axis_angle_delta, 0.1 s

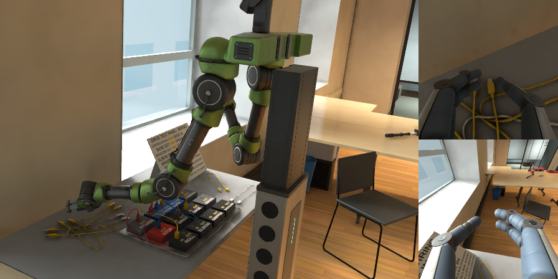R 467 -633 427, 15 -93 -34, -98 -19 8, 24, tips 0 -21 145, 12 20 146, -12 20 146. L 701 225 62, 82 -9 -56, -32 -89 -33, 24, tips 0 21 145, 12 -20 147, -12 -20 146. Base. Camera -551 1465 927, 44 -85 -29, -88 -48 7

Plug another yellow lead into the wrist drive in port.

right position: 0.0 0.0 0.0
left position: 0.0 0.1 -0.5; rotation: 0.04 0.11 -0.99 0.5; gripper: 2.4; thumb: 0.0 0.0 0.0; index: 0.0 -0.1 0.0; middle: 0.0 0.0 0.0
base: 0.0 0.0 0.0
